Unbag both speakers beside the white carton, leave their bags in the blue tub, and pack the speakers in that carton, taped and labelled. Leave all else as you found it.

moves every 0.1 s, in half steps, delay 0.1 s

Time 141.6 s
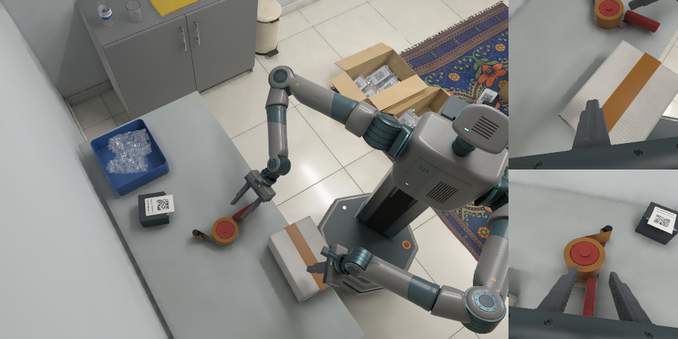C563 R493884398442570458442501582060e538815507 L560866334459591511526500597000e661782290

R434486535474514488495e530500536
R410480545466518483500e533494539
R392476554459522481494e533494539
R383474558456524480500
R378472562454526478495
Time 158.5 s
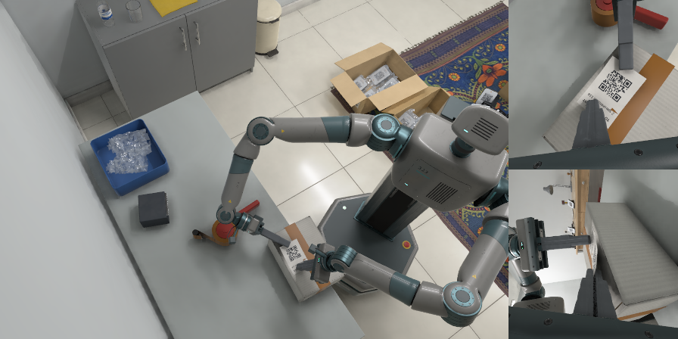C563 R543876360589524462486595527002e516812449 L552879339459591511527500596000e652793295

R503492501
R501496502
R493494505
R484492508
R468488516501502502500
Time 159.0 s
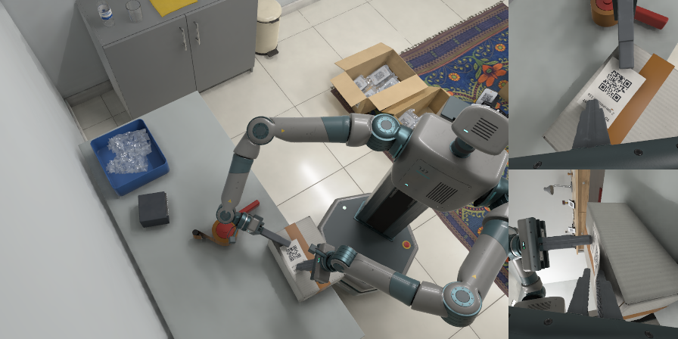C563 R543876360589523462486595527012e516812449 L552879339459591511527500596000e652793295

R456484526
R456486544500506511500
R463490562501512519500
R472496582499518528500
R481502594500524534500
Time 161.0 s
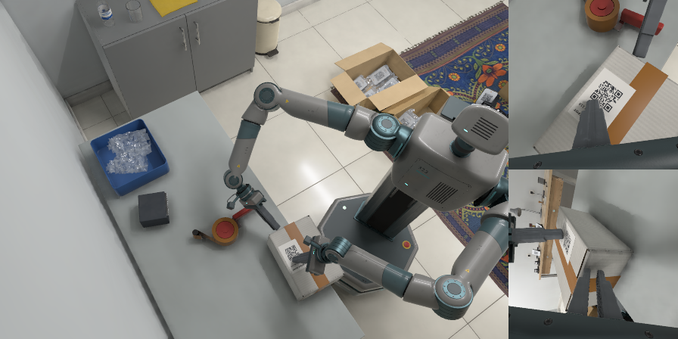C563 R533886380566550443462587532012e523807482 L548879347459591511527501596000e647793300

L475502549
L477502549
L477502549
L479502548
L477502549
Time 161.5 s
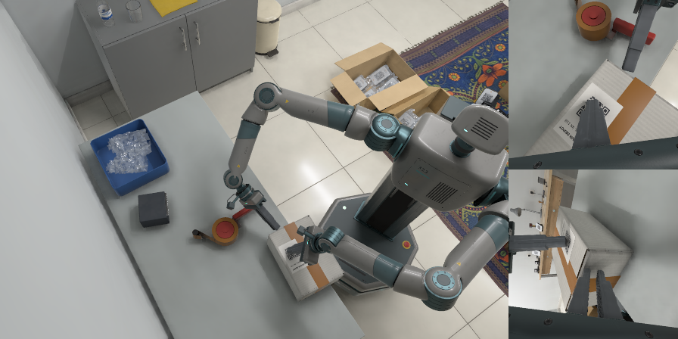C563 R533886380566550443463587532012e523807482 L544879356460591511527500596000e641794306

L482502538
L486502531
L492502520
hold
hold
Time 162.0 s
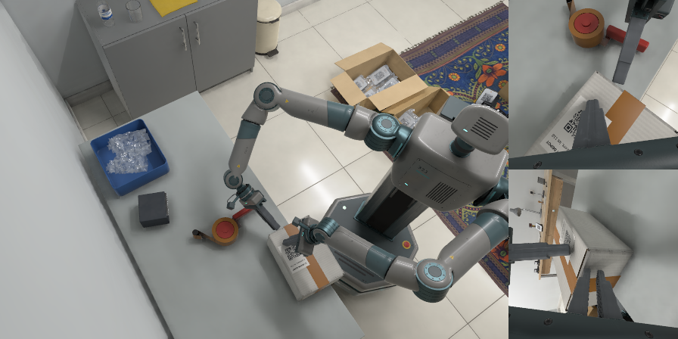C563 R533886380566550443462587532012e523807482 L540879363460591511527500596000e637794311

R504498499
hold
hold
R501496504 L502496499
R497494510 L502488499
R490486521 L503470497e503482501
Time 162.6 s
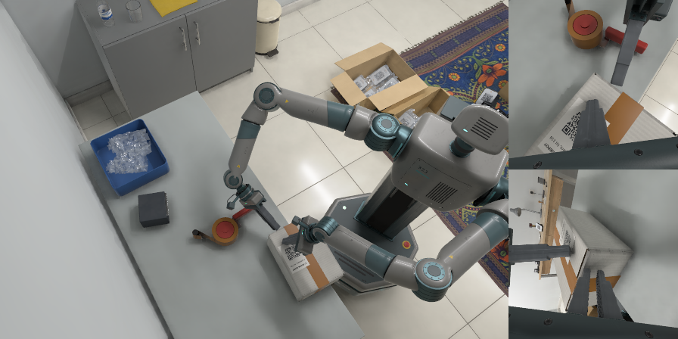C563 R533886380566550443462587532012e523807482 L540879364459591511527500596000e636794312

R482476532501500502512 L509452490500500500514
R474456539 L522438479
R464436543501500502525 L538432465499498498530
R452420539500498506500 L557434445
R442412534499496515536 L573438427501498496523
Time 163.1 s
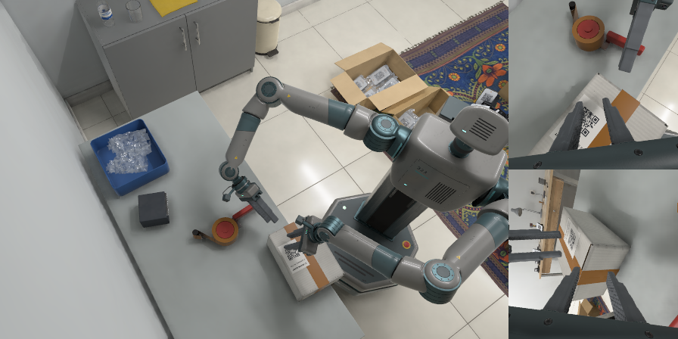C563 R528879386565550443462586533050e525807488 L543870360459591511526500596036e639788309

R432414529499494528500 L586442414500498494500
R425424527499490539538 L592444409500496494523
R424438525500488547500 L596446406498496494500
R430450523498488548512 L596448406497496492523e591460439
R443464519500490540500 L596448406e595462444
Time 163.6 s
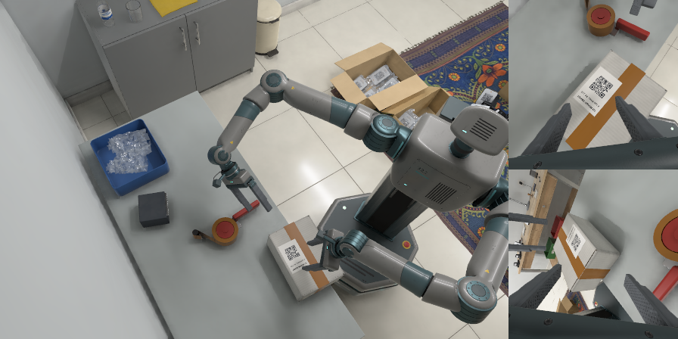C563 R514864392556563447442576529128e528805494 L559859343462592510524500597097e655779296

R460474512498492530500 L594448406499498492516e594466449
R477484508 L587452413500498494500
L578456423500498494506
L562466441
L543476461499498496500
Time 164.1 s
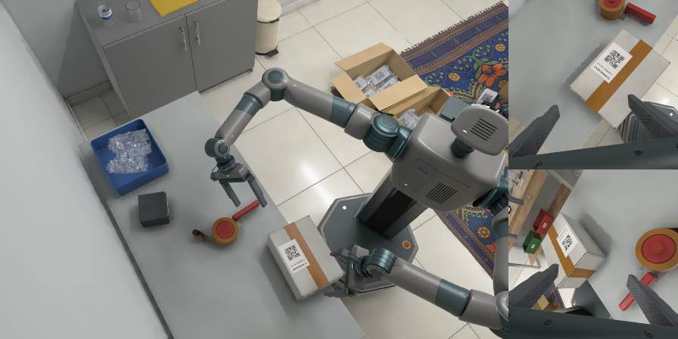C563 R507860394547571448429566526128e529804495 L576849326465593508523500597128e674773285

L526486478
hold
hold
hold
hold
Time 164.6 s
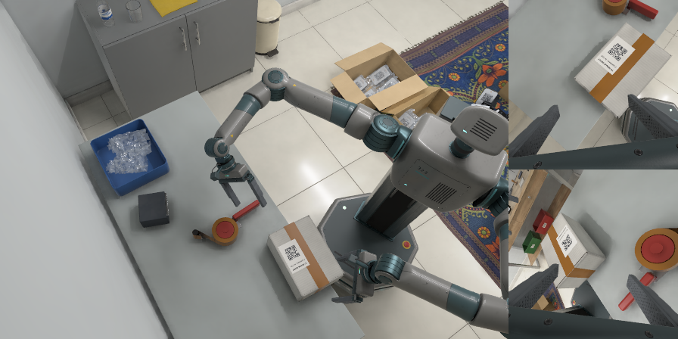C563 R507860394547571448429566526128e529804495 L580847322466594508522500598128e680771283

hold
hold
R504498499
hold
hold
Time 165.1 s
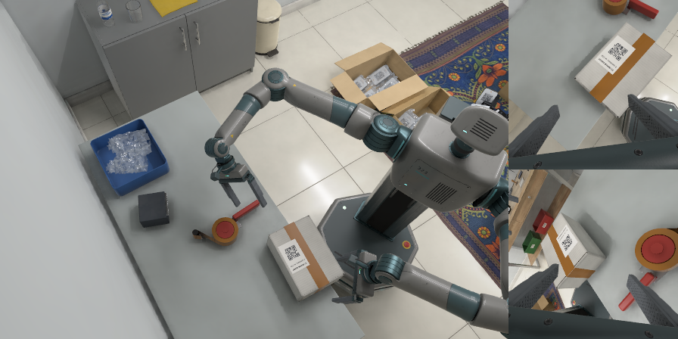C563 R507860394547571448429565526128e529804495 L580847322467594508522500598128e680771283

hold
R504496501
done
